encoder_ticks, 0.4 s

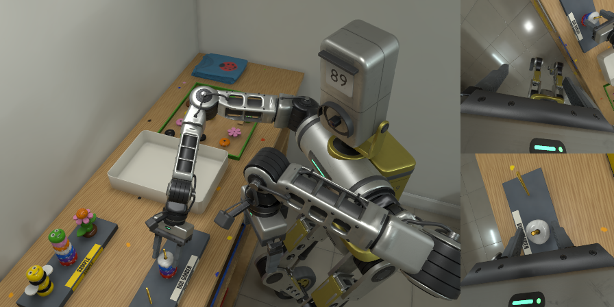R joints 97 26 -113 92 -98 42 27, 538 -31 98, 35 35 -87, 70 -71 0, 55. L joints 152 40 -120 101 136 -97 52, 358 186 400, 0 0 -100, 0 -100 0, 110. Torso joints 357. Base. Camera 563 589 1069, -24 -69 -69, -95 33 1
3150,2346,762,3091,938,2530,2350,55,3779,2502,687,3197,3597,941,2635,110,357,0,0,2048

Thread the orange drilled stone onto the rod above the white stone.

3215,2383,806,3121,1007,2599,2315,55,3778,2502,687,3197,3597,941,2635,110,357,0,0,2048
